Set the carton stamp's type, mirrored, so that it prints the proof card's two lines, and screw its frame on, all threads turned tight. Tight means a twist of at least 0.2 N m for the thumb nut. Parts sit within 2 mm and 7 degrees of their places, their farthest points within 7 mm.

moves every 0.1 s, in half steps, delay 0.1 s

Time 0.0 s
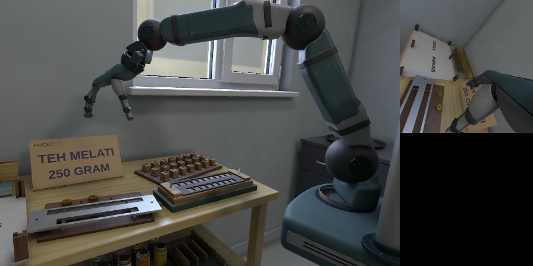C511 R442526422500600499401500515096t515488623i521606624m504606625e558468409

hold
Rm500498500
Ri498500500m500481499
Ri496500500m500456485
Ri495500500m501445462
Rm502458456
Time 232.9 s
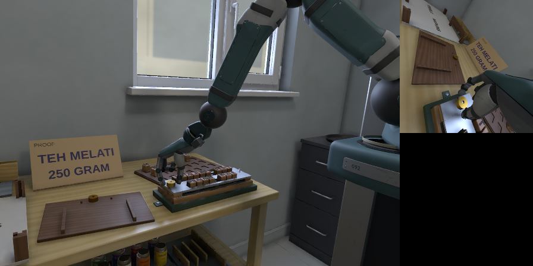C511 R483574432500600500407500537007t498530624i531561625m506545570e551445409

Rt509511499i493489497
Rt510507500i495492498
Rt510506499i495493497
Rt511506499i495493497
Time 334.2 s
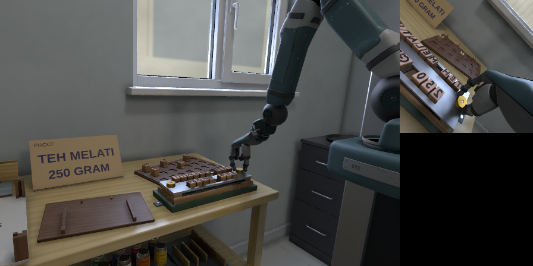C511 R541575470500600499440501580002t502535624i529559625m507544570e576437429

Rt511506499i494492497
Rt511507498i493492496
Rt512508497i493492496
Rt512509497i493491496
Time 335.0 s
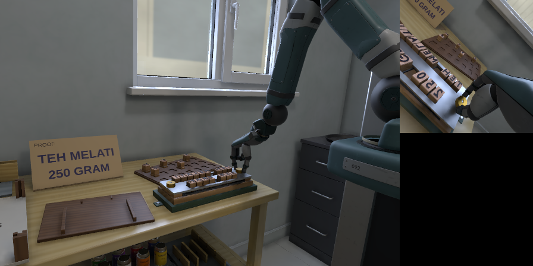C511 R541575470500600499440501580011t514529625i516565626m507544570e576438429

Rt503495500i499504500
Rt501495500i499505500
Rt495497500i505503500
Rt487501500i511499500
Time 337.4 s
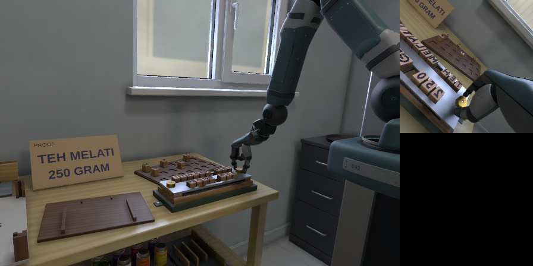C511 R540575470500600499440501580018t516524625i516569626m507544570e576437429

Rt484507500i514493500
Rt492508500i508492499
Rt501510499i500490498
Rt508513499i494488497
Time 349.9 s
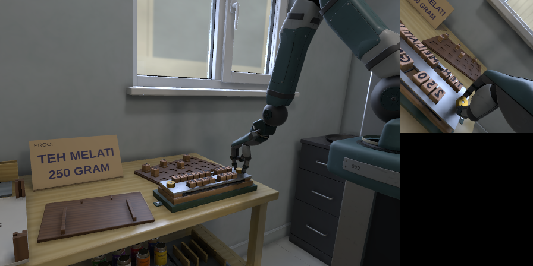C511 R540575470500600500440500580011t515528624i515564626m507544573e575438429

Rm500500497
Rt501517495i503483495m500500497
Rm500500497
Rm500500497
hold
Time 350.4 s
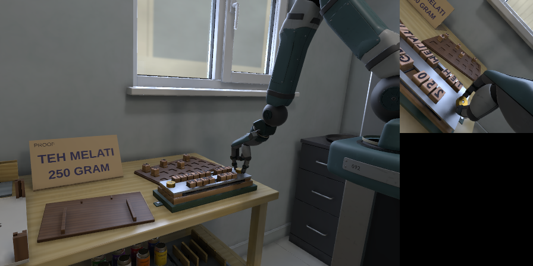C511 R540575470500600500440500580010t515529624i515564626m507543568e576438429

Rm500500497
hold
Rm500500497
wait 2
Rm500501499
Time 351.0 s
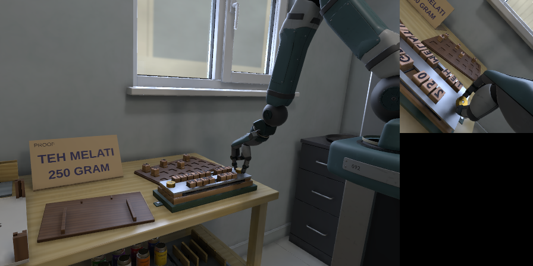C511 R540575470500600500440500580010t515529624i515564626m507544564e576438429

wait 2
Rt501513497i502488497m500500501
Rt500499500i500501500m500499502
Rt499495500i500505500m500499503
Rt495496500i505503500m500500503
Rt489500500i511500500m500500503
Rt485505500i514495500
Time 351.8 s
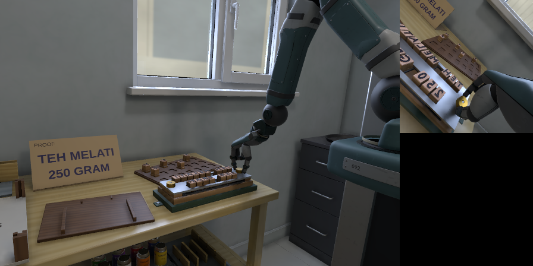C511 R540575470500600500440500580015t514525624i517568626m507544566e576438429

Rt487508500i511493500m500500502
Rt496510500i504491499
Rt506513499i496487497
Rt513516497i493484495m500500501
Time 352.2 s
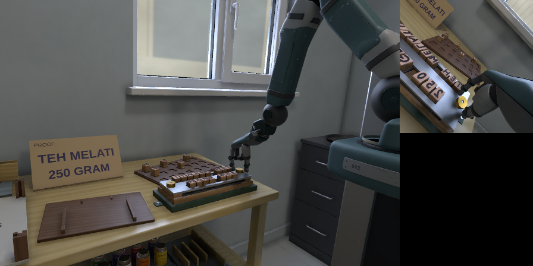C511 R540575470500600500440500580006t499532625i530561626m507544569e576438429

Rt515510499i493487496
Rt515509499
Rt515510498i493488495m500500501
Ri493488494
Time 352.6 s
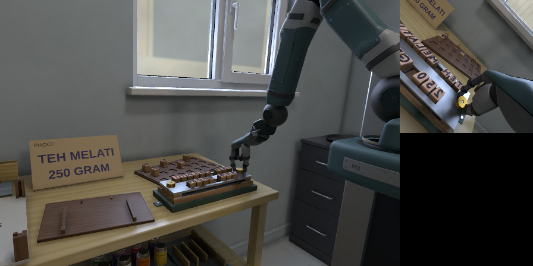C511 R540575470500600500440500580001t502535624i528558626m507544569e576438429

Rt517511496i493488494
Rt518512496i493487494
Rt518514496i493486495
Rt518515496
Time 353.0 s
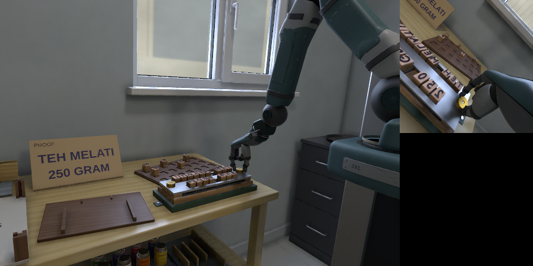C511 R540575470500600500440500580005t502533623i523561626m507544570e575438429

Rt515517495
Rt511499500i497501500
Rt511496500i498504500
Rt510496500i498505499
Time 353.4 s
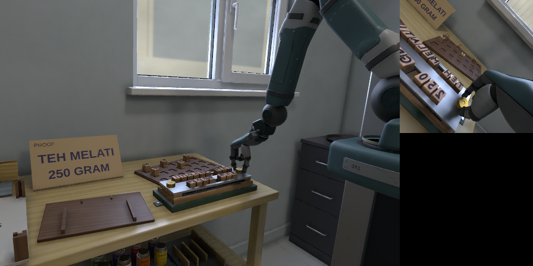C511 R540575469500600500439500579012t511527624i516565626m507544570e575438429

Rt500497500i502503500
Rt491499500i508501500
Rt485504500i514496500
Rt484508500i514493500
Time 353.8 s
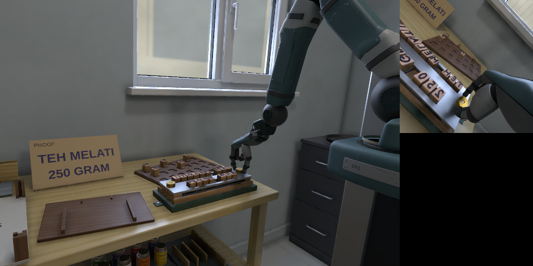C511 R540575470500600500440500580017t513525624i518569626m507544570e575438429

Rt491509500i508492499
Rt502512499i499489498
Rt511515498i494485496
Rt513515497i492484495
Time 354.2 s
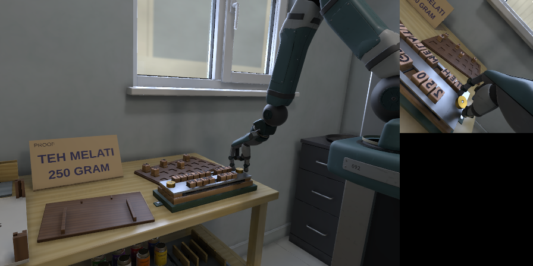C511 R540575470500600500440500580003t500534624i530560625m507544570e576438429

Rt514509499i493488496
Rt515509499
Rt515510498i493488495
Rt516511497i493488494
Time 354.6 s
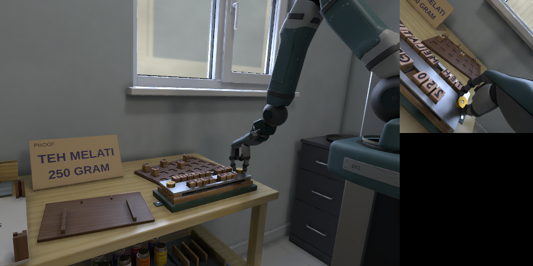C511 R540575470500600500440500580001t501535624i528559626m507544570e576438429

Rt517512496i493487494
Rt518513496i494486494
Rt519513496i495486495
Rt519514496
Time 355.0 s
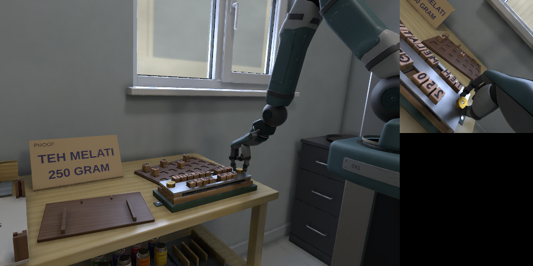C511 R540575470500600500440500580004t501533623i521561626m507544570e575438429

hold
Rt514511498i499489497
Rt510502500i498499499
Rt511495501i498506500
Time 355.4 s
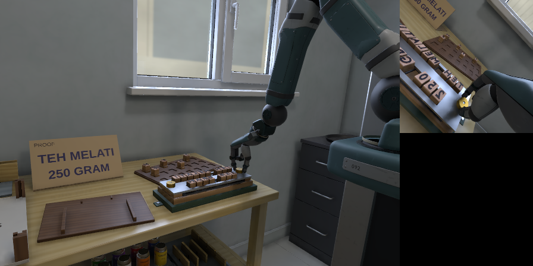C511 R540575469500600500439500579009t506529624i516564626m507544570e575438429

hold
Rt504497500
hold
Rt499499500i501500500
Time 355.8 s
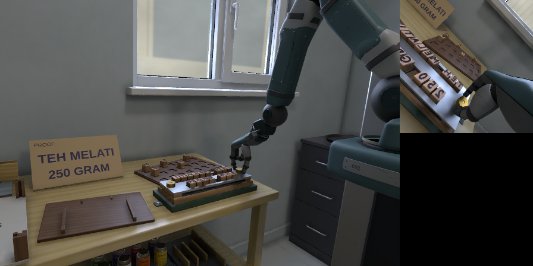C511 R540575470500600500440500580017t517525625i515569626m507544570e575438429

Rt500501500i500499500
Rt499500500i500500499m500500502
Rm499500502
Rm499500502
Rt499497500i500504500m500500502
Ri500503500m500500502
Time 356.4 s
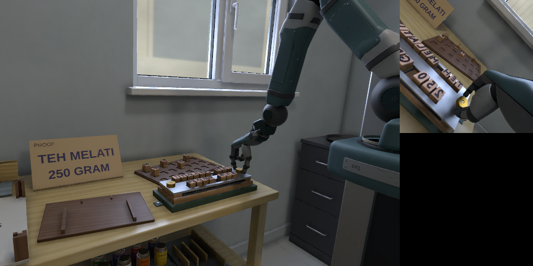C511 R540575470500600500440500580017t516524624i515569625m506544572e576438429

hold
Rt500499500
R500488500
R499464498
R494440492500498500500t500492500i500508500
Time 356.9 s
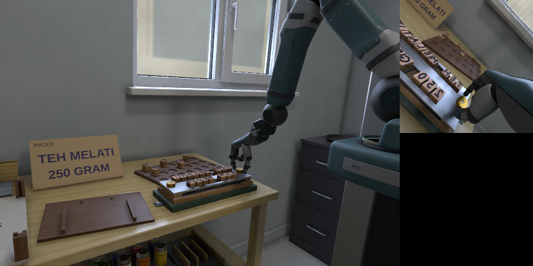C511 R540573470500600500440500580021t515522624i515572625m506544574e577436427

R484426477500492500500
R473422464500488500500
R465422453500484500500
R462428452500484500500
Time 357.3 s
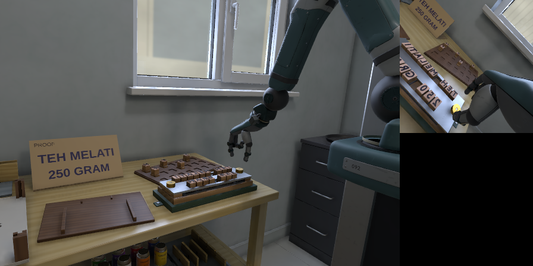C511 R536558465500600500435500576032t515515624i515579625m506544574e585426413

R465440457500486500500
R475458468500490500500
R486478482
hold
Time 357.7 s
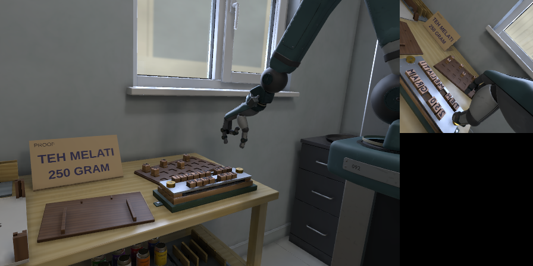C511 R531547457500600501429499570032t515514624i515580625m506544574e590423404

hold
hold
hold
hold
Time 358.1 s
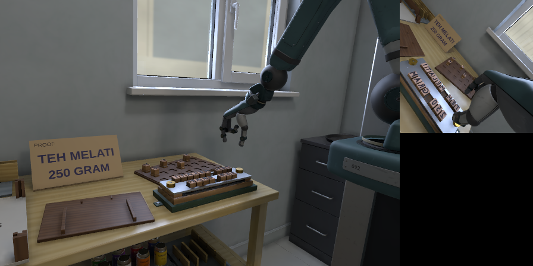C511 R530547457500600500428500570032t515514624i515580625m506544574e590423404

hold
hold
hold
hold
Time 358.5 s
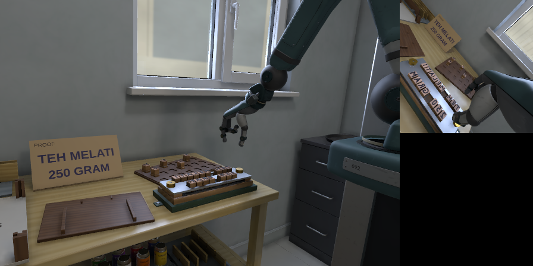C511 R530547457500600500428500570032t515514624i515580625m506544574e590423404

hold
hold
hold
hold
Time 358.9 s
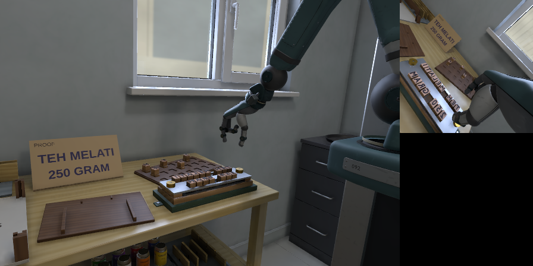C511 R530547457500600500428500570032t515514624i515580625m506544574e590423404

done
